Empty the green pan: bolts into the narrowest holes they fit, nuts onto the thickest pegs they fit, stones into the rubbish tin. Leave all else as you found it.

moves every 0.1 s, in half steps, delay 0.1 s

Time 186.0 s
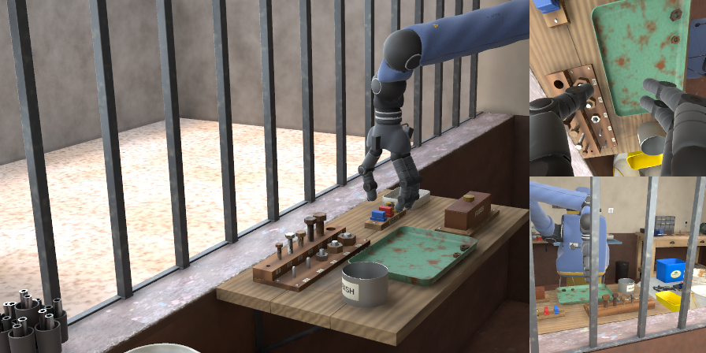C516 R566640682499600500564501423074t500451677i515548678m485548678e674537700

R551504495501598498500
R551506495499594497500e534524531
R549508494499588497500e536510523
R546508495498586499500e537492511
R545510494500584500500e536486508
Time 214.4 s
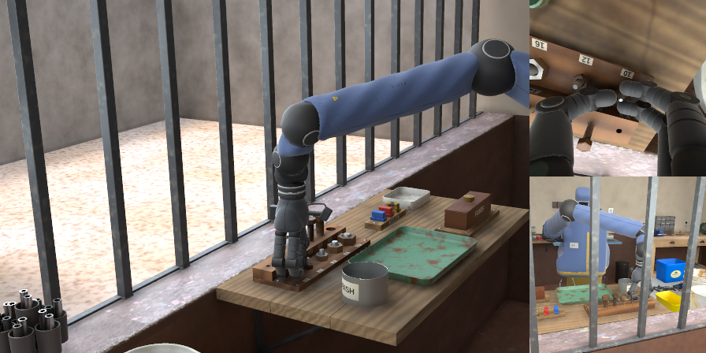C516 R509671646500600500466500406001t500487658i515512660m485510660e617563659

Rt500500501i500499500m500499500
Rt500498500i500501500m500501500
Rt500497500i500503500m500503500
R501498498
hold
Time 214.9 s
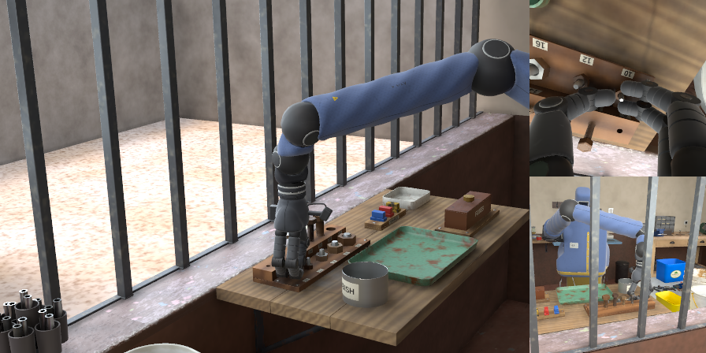C516 R509671646500600500466500406004t500485658i515513661m485511660e617563659

Rm500503500
Rm500502500
hold
Ri500500499
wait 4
R504498500
hold
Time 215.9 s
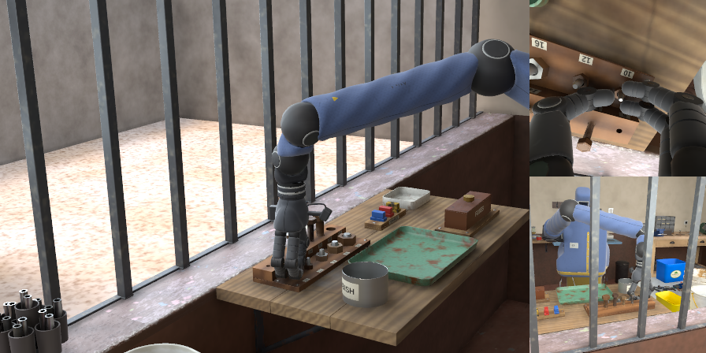C516 R509671646500600500466500406008t500484658i515515660m485515660e617563659

hold
hold
R504472500t500492500i500508500m500508500
R506446501t500484501i500516500m500516500e506468487
R515416507t500480504i500523507m500523507e519432478
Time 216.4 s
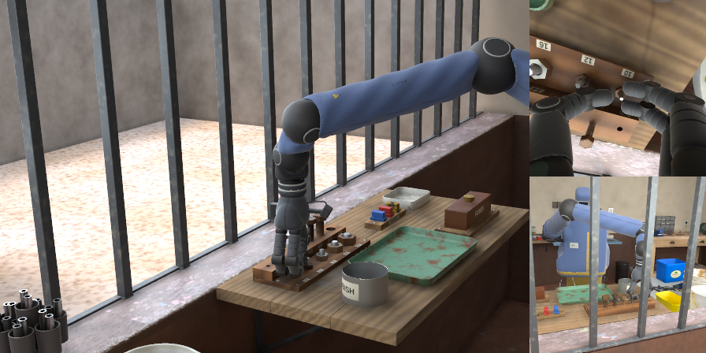C516 R509669646500600500466500406011t500482659i515516660m485516660e618562659

R524398511t500481512i500522516m500522516e528422482
R537388519t500473516i500527516m500527516
R550394525t500471513i500527510m500527510e549426508
R565406537t500473506i500521503m500522503e562418513
R578420541i500517501m500517501e572428531
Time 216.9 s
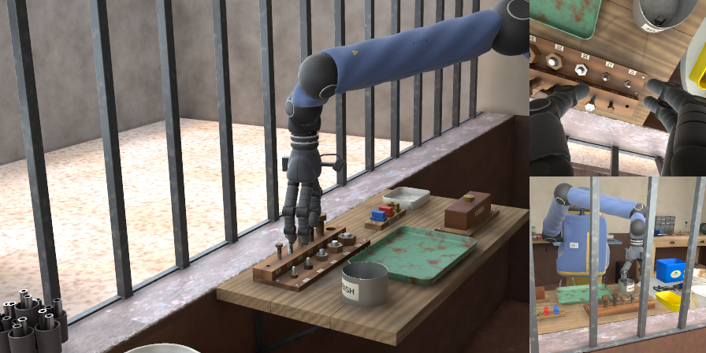C516 R518642651499600500466500406095t500441676i515558678m485558678e628542658

R591444547e579448559
R599470553t500497500i500505500e582466571
R600488555e582476575
R597498552e577486571
R578502541
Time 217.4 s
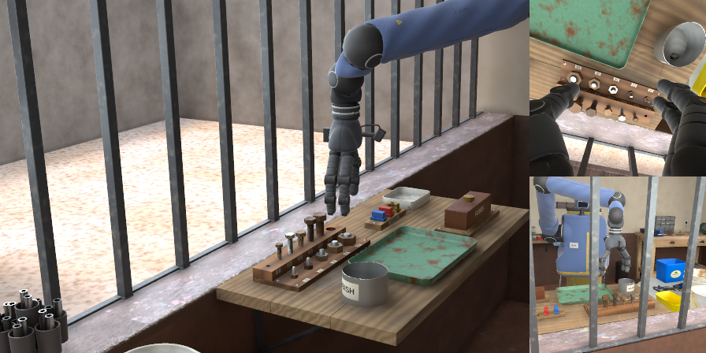C516 R542632664499600500466500406120t500428677i515570678m485571678e650528673

R553506524
R526504510
hold
R499498497501500498500
hold
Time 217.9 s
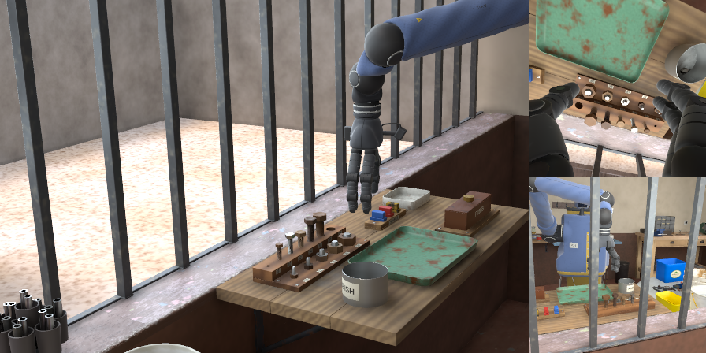C516 R552634669499600500466499406120t500428677i515570678m485571678e661527682

hold
hold
hold
R497498497
hold
hold
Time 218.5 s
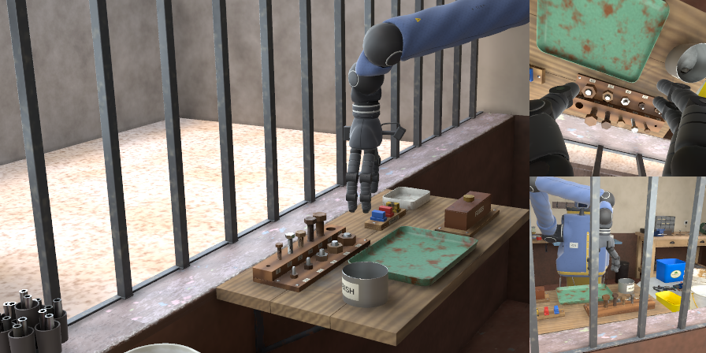C516 R552633669500600500466500406120t500428677i515570678m485571678e661527682

hold
hold
hold
hold
hold
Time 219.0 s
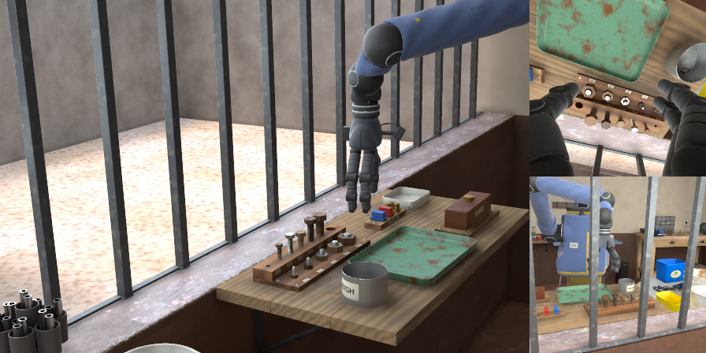C516 R551634669500600500466500406120t500428677i515570678m485571678e660527681

hold
hold
hold
hold
hold
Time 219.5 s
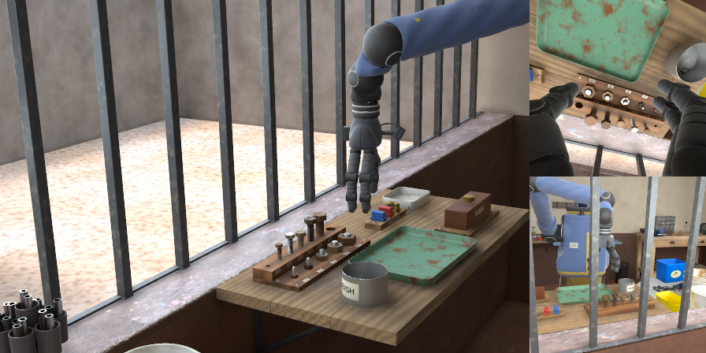C516 R551634669500600500466500406120t500428677i515570678m485571678e660527681

done
